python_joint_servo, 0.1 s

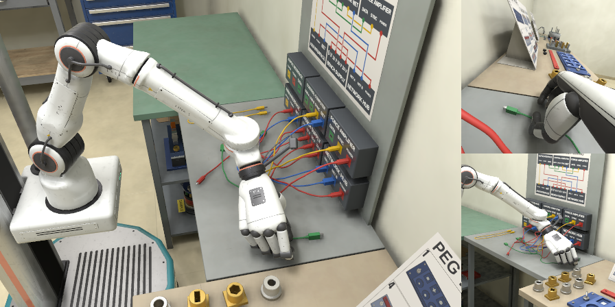R joints 22 23 101 -75 50 117, 644 -375 4, 37 -16 -92, -21 -97 9, 10, tips 24 44 155, 25 89 157, 9 62 106, -14 57 93, -30 55 84. Torso joints 320. Base. Camera 428 -953 775, 11 78 -62, 99 -16 -3
arm.servo_j([0.383, 0.399, 1.765, -1.306, 0.875, 2.034])
arm.gripper.move(0.010)
arm.move_thumb(0.024, 0.044, 0.155)
arm.move_index(0.025, 0.089, 0.157)
arm.move_middle(0.009, 0.062, 0.106)
arm.move_ring(-0.014, 0.057, 0.093)
arm.move_little(-0.030, 0.055, 0.084)
torso.move(0.320)
base.move(0.000, 0.000, 0.000)

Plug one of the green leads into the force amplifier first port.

arm.servo_j([0.382, 0.406, 1.767, -1.311, 0.872, 2.044])
arm.move_thumb(0.023, 0.043, 0.155)
arm.move_index(0.024, 0.089, 0.157)
arm.move_middle(0.009, 0.061, 0.105)
arm.move_ring(-0.014, 0.057, 0.094)
arm.move_little(-0.030, 0.056, 0.084)
